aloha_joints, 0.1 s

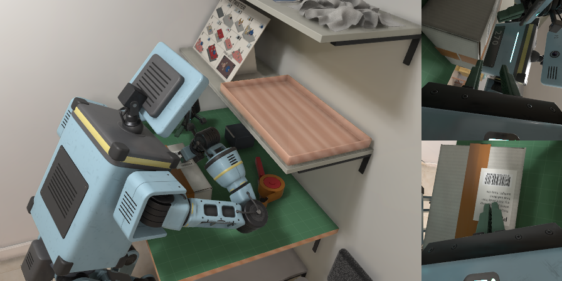R joints 97 25 -54 129 -92 87 -1, 353 11 967, -7 58 -81, 99 13 0, 3. L joints 88 37 -50 80 -31 114 14, 429 181 980, -80 -60 -11, -6 -10 99, 34. Torso joints 353. Base. Camera -289 -912 1861, 52 63 -58, 80 -60 7
[1.544, 0.650, -0.869, 1.391, -0.532, 1.987, 0.236, 0.31, 1.688, 0.433, -0.947, 2.249, -1.614, 1.521, -0.019, 0.03, 0.353, 0.000, 0.000, 0.000]

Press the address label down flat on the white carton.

[1.500, 0.715, -0.792, 1.438, -0.552, 1.946, 0.112, 0.46, 1.707, 0.369, -0.977, 2.197, -1.646, 1.518, -0.008, 0.06, 0.353, 0.000, 0.000, 0.000]
